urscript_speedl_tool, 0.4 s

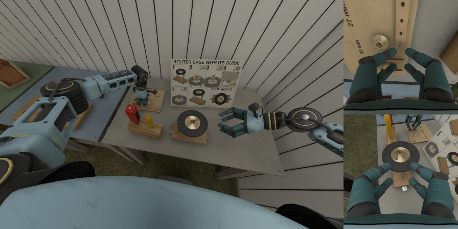R 216 422 233, -77 57 29, 35 0 94, 35, tips 18 -26 130, 19 26 131, -19 25 131, -19 -25 131. L -187 588 474, -12 99 0, -10 -1 -100, 15, tips 19 16 131, 19 -15 130, -19 -16 131, -19 16 131. Base. Head 10 57. Camera 650, 0 84 54, 100 0 0

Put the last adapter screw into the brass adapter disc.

speedl(in_tool([0.000, 0.000, 0.000, 0.00, 0.00, 0.00]), a=5) # right
rq_move(176) # right
set_thumb([0.000, 0.000, 0.000]) # right
set_index([0.000, 0.000, 0.000]) # right
set_middle([0.000, 0.000, 0.000]) # right
set_ring([0.000, 0.000, 0.000]) # right
speedl(in_tool([0.000, 0.000, 0.003, 0.01, -0.01, 0.02]), a=5) # left
rq_move(221) # left
set_thumb([0.000, 0.000, 0.000]) # left
set_index([0.000, 0.000, 0.000]) # left
set_middle([0.000, 0.000, 0.000]) # left
set_ring([0.000, 0.000, 0.000]) # left
set_base([0.000, 0.000, 0.000])
set_head([0.00, 0.00])
